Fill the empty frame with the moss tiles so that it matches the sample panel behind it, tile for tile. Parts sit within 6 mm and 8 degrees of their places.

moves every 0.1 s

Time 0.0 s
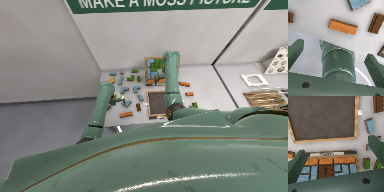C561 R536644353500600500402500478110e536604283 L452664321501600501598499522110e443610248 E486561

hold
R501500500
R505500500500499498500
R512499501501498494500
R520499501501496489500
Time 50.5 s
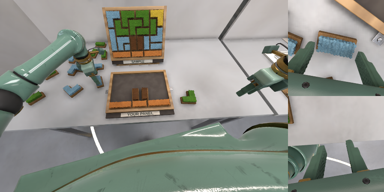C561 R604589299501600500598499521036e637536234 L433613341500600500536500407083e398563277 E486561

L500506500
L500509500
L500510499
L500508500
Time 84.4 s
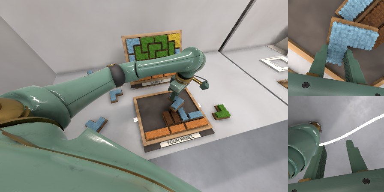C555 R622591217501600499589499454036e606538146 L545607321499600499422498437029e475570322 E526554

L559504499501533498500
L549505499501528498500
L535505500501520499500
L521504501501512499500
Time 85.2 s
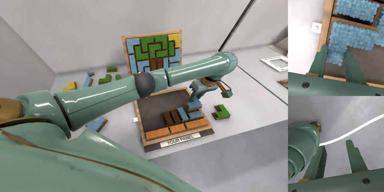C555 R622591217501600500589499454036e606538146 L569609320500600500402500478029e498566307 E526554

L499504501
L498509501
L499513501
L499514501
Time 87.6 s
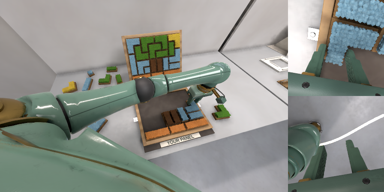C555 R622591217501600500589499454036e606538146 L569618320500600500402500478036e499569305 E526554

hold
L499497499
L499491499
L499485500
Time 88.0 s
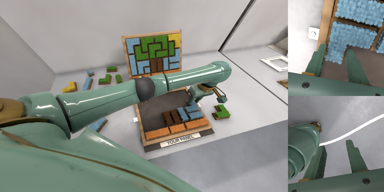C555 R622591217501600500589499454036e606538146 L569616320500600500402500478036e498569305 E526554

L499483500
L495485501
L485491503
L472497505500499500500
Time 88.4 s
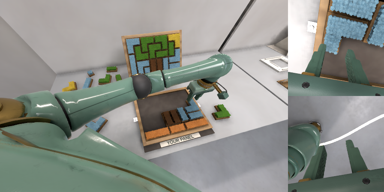C555 R622591217500600500589499454036e606538146 L567611320500600500402500478036e496569308 E526554

L457500507500498500500
L446500508499498500500
L440500509499498500500
L438501509499498501500
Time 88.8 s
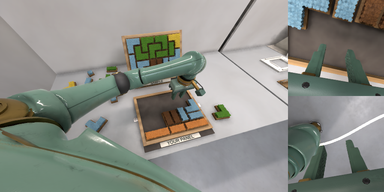C555 R622591217500600500589499454036e606538146 L543611324501600501403502475036e475576319 E526554

L436501508499497501500
L437500508499497501500
L436500507499497502500e440501508
L437501507499498502500
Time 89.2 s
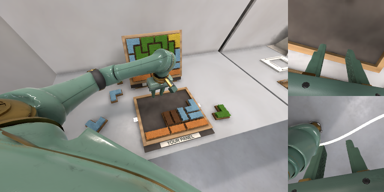C555 R622591217500600500589499454036e606538146 L516611328501600501404501471036e449577325 E526554

L437501507499498501500
L436500506499497501500
L436500506499497501500e439495487
L436500506499497501500e440495481
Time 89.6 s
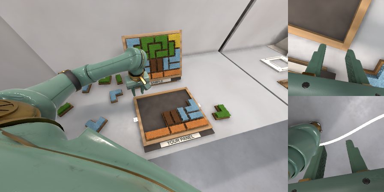C555 R622591217500600500589499454036e606538146 L490611331501600500406501467036e423576322 E526554

L437501508e442492477
L438501511499498501500e447487476
L437500515500497501500e449483473
L438500517500497501500e452479472
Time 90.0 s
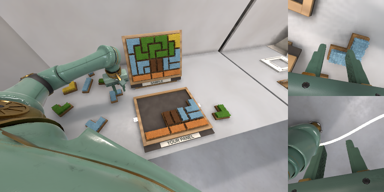C555 R622591217500600500589499454036e606538146 L464612337501600499407501464036e400571312 E526554

L439500518500497500500e457474472
L440500517500497500500e463469474
L439499517500497501500
L439499516500497501500
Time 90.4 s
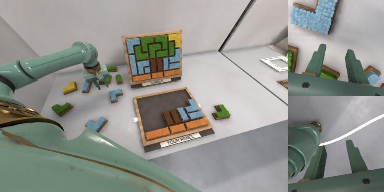C555 R622591217501600500589499454036e606538146 L438612345501600499409500459036e383557301 E526554

L440499516500498500500
L442499517500499500500e495417495
L442498518501498500500e502440495
L439498516501497500500
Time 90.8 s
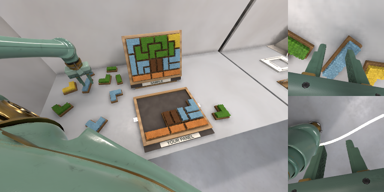C555 R622591217500600500589499454036e606538146 L413612352501600499410501456036e378527297 E526554

L438501514501497500500
L439503514
L446506512500498501500
L456508509500498501500
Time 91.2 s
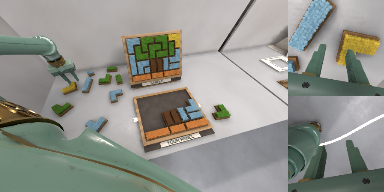C555 R622591217501600500589499454036e606538146 L389614358501600500412501453036e378524295 E526554

L469507506
L482506504
L493503501
L499501500
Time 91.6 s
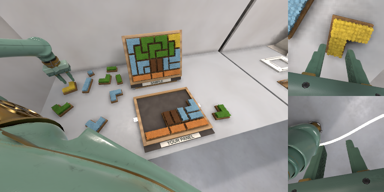C555 R622591217501600500589499454036e606538146 L382616360501600500412501453036e377528295 E526554

hold
hold
hold
L500500499500499500514
L500502499
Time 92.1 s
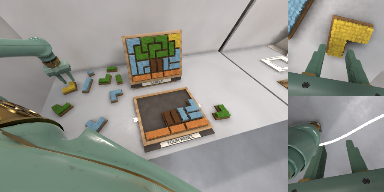C555 R622591217501600500589499454036e606538146 L382616360501600500412501452044e377528295 E526554

L500505499
L500509499
L500511499
L500510499
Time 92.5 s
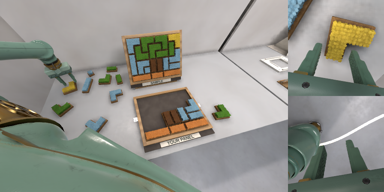C555 R622591217501600500589499454036e606538146 L382619359501600500412501452050e377530296 E526554

L500508500
L500504500
hold
hold
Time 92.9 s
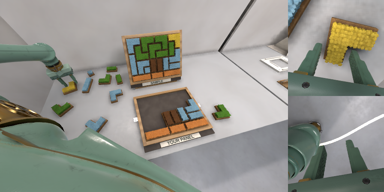C555 R622591217501600500589499454036e606538146 L382621359501600500412501452050e377531296 E526554

hold
L500500500499500500460
L500500500499500500460
L500500500500500500460
L500500500501500500490
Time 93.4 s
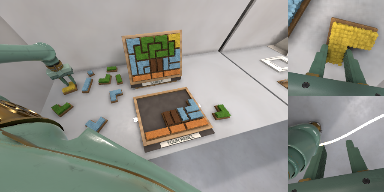C555 R622591217501600500589499454036e606538146 L382621359501600499412500452029e377532296 E526554

L500500499500500500490
L499500499500500500490
Le498504497
hold
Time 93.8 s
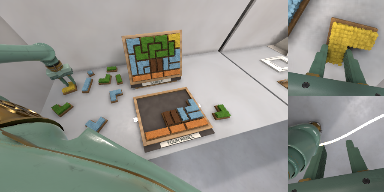C555 R622591217501600500589499454036e606538146 L382621359501600499412500452029e377532295 E526554

hold
L500499499e498505497
L500492500
L500484501
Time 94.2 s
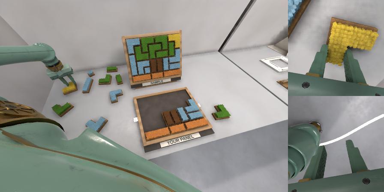C555 R622592217501600500589499454036e606538146 L382621360501600500412501452029e376534294 E526554

L501476499
L505471499500499500500
L513475498500497500500
L525484496499494499500
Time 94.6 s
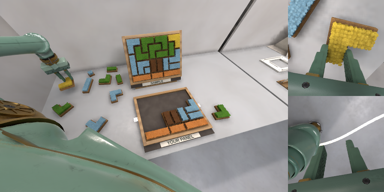C555 R622592217501600500589499454036e606538146 L385610359500600500413500450029e376528292 E526554

L540492493499491499500
L552497491499489500500
L558500489500487500500
L560500488500487500500
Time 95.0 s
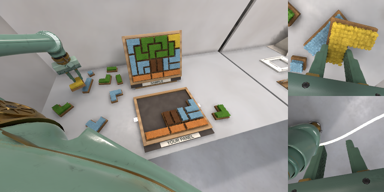C555 R622592217501600499589499454036e606538146 L405608355500600499422500437029e376529293 E526554

L560500487500487499500
L560500487500486499500
L559500485500486500500
L559500484499486500500
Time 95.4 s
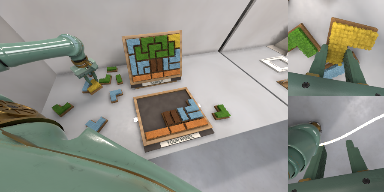C555 R622592217501600499589499454036e606538146 L430608349500600500436500423029e379543299 E526554

L559500482500486500500
L558500482500486499500
L559500480500487497500
L560500480500487495500
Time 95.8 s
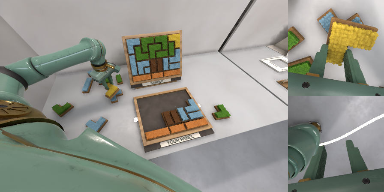C555 R622592217501600499589499454036e606538146 L455608341502600500452500412029e390560308 E526554

L560500480500487497500
L559500482500487499500
L559500490499487502500
L559500498498487504500
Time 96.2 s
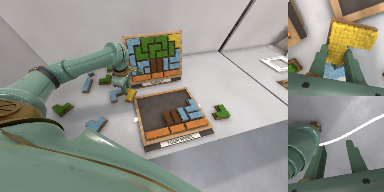C555 R622592217501600499589499454036e606538146 L477608334503600500467502406029e409568320 E526554

L561499504499487503500e564504527
L562499507500487500500e561504519
L562500507500487499500e560502513
L561499508501487499500e560500507
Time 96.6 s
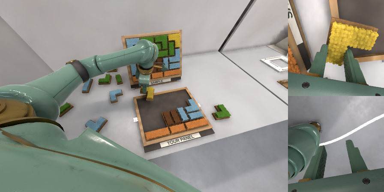C555 R622591217501600499589499454036e606538146 L506607336499600499487499401029e436568329 E526554

L562499507501486499500e561499502
L562500506500487499500e560497496
L562502506500487499500e561496491
L561503505501487499500e560496486
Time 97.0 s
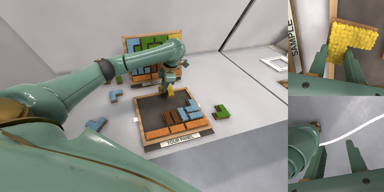C555 R622591217501600499589499454036e606538146 L533607338498600499506499400029e463566328 E526554

L555504504501488498500
L546505504501489498500
L532505503500492499500
L519504502500496499500
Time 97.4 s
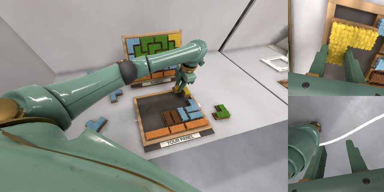C555 R622591216501600499589499454036e606538146 L553609339498600499521499402029e484563320 E526554

L508502501
L502502501500499499500
L499501500500499499500
hold
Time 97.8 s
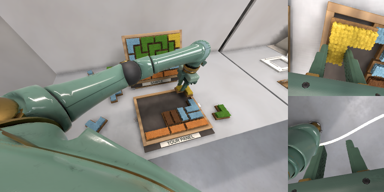C555 R622591216501600500589499454036e606538146 L555609340499600499523500403029e486562319 E526554

L499500500
hold
L501500499
L502501498500501500500
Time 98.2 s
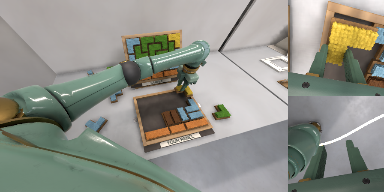C555 R622591216501600500589499454036e606538146 L555610340500600499523499403029e486562319 E526554

L502503498
L500505498
L500506499
L499506500500500499500
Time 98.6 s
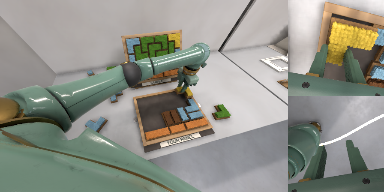C555 R622591216501600500589499454036e606538146 L556612339499600499522499402029e487563318 E526554

L500505500
L500505500
L500505499
L499506500
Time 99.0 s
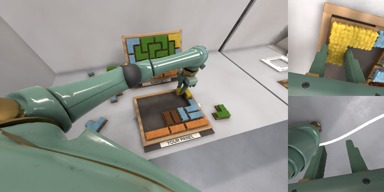C555 R622591216501600500589499454036e606538146 L556614339500600499522499402029e486565318 E526554

L499505500
L499505500
L500505500
L500505500
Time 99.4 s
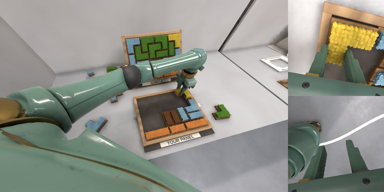C555 R622591216501600500589499454036e606538146 L556617339500600499522499402029e486566317 E526554

L501505501
L501504501
L501503501
L500502501501500500500
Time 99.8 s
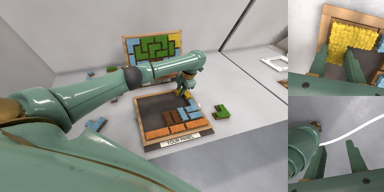C555 R622591217501600500589499454036e606538146 L556618339500600499522499402029e487566317 E526554

hold
hold
L500500500500500500500
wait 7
L500500500500500500514
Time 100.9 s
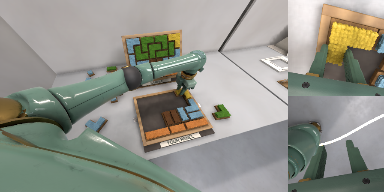C555 R622591217501600500589499454036e606538146 L556618339501600500522500402029e487566317 E526554

L500500500500500500507
hold
L499494500
L499487500500500501500
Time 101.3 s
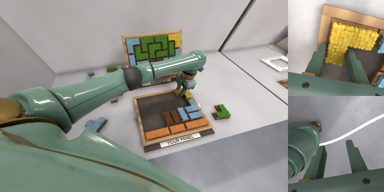C555 R622591216501600500589499454036e606538146 L556618339501600500522500402036e487566317 E526554

L499483500
L498483500500501500500
L490488501500506500500
L478494502500512500500
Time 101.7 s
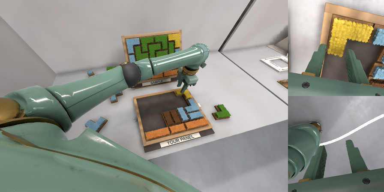C555 R622591217501600500589499454036e606538146 L554611340500600500518500402036e485564319 E526554

L463499501500519500500
L449500501499527500500
L439500499499532500500
L436500496499533500500
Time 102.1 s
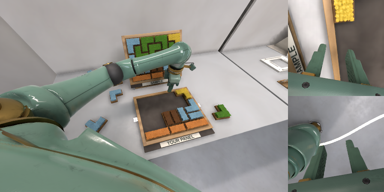C555 R622591216500600500589499454036e606538145 L535611340501600500483500402036e465570326 E526554

L434501493500533501500
L434500491499531501500e437509499
L434500489499529501500e438507494
L434500487499528501500e437504489
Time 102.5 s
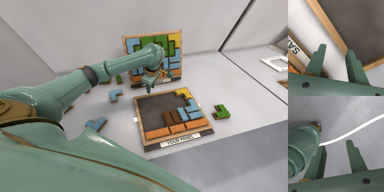C555 R622591217500600500589499454036e606538146 L508611337501600500441501419036e437574326 E526554

L434501487500527501500e436502484
L435501488500525500500e437500478
L435501497500524500500e440498474
L438500511499523500500e449494474
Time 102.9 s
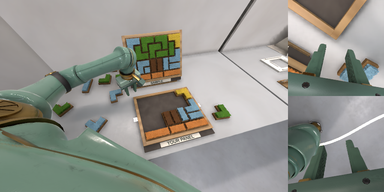C555 R622591216500600500589499454036e606538146 L481611334502600500416502446036e411574318 E526554

L444500527499521501500e461493477
L452500541500516500500e476495484
L461501552501510498500e491501492
L471504558501504497500e505507500
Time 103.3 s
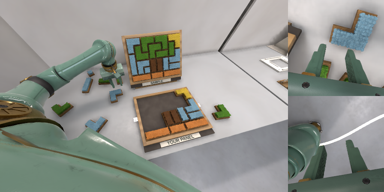C555 R622591217501600500589499454036e606538146 L460611350504600500405504468036e399573311 E526554

L483506557502501496500e518512507
L493507554502500494500e526514510
L500507542503499494500
L502506528503499494500
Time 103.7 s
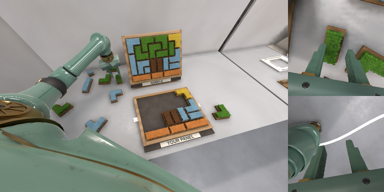C555 R622591216501600500589499454036e606538145 L457614371512599501406512469036e408578314 E526554

L502504514503500495500
L501502506
hold
hold
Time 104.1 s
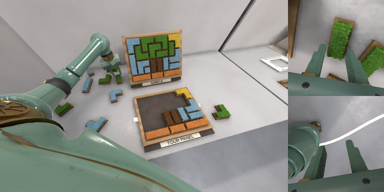C555 R622591216501600500589499454036e606538146 L457615375517599503406517469036e410579314 E526554

L500500500500500500514
L500502500
L501504499
L501508499
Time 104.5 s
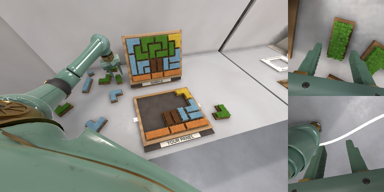C555 R622591216501600500589499454036e606538146 L457616375517599503406517469050e411580314 E526554

L500510500
L500510500500499499500
L500507500
L500504499500500500500
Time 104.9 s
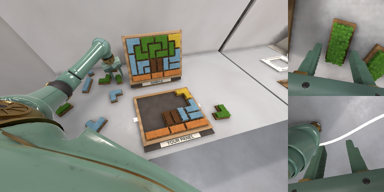C555 R622591216501600500589499454036e606538146 L458620375517598503407517468050e411582313 E526554

hold
hold
hold
L500499500500500500460
L500499500500500500460
